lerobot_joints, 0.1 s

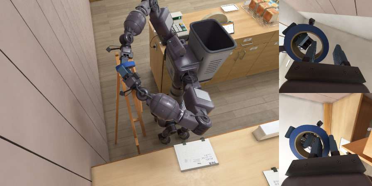R joints 153 38 -120 89 16 23 24, 506 171 1613, 32 83 -46, 20 -53 -82, 23. L joints 86 95 -57 112 49 22 -159, 512 243 1669, 41 -82 40, 39 56 73, 50. Torso joints 367. Camera 528 901 2378, -8 -56 -82, -97 23 -6
{"right_j1.pos": 153.3, "right_j2.pos": 38.0, "right_j3.pos": -119.8, "right_j4.pos": 89.3, "right_j5.pos": 15.8, "right_j6.pos": 22.8, "right_j7.pos": 24.1, "right_grip.pos": 25, "left_j1.pos": 85.9, "left_j2.pos": 95.2, "left_j3.pos": -57.1, "left_j4.pos": 111.8, "left_j5.pos": 49.0, "left_j6.pos": 21.9, "left_j7.pos": -159.2, "left_grip.pos": 54, "t1.pos": 366.6}

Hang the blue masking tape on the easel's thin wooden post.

{"right_j1.pos": 154.2, "right_j2.pos": 40.0, "right_j3.pos": -121.2, "right_j4.pos": 89.8, "right_j5.pos": 15.1, "right_j6.pos": 24.9, "right_j7.pos": 24.6, "right_grip.pos": 0, "left_j1.pos": 83.8, "left_j2.pos": 97.0, "left_j3.pos": -57.0, "left_j4.pos": 111.9, "left_j5.pos": 49.1, "left_j6.pos": 24.5, "left_j7.pos": -159.4, "left_grip.pos": 54, "t1.pos": 366.6}
